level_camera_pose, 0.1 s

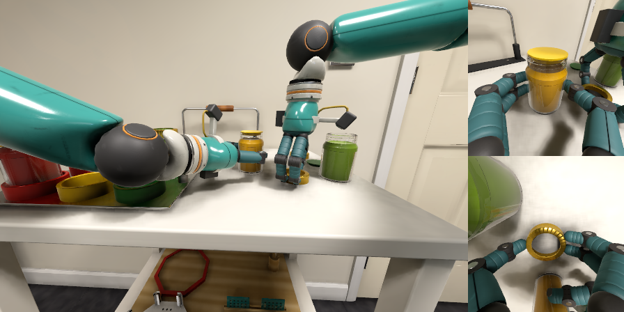R 125 122 303, -1 100 0, -56 0 -83, 53, tips 0 -36 134, 12 33 132, -12 34 132. L 35 82 352, 64 16 75, 76 1 -65, 51, tips 0 34 145, 12 -34 146, -12 -34 146. Base. Camera 927, 0 25 97, 100 0 0
R531530326499600500444500417053t500500500i500500500m500500500 L509521338564516575576501435051t500500500i500500500m500500500 B500500500

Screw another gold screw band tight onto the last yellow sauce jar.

R531531326499600500444499417052t500502505i500499502m500498501 L509521338564516575576501435036t500456479i500536488m500537488
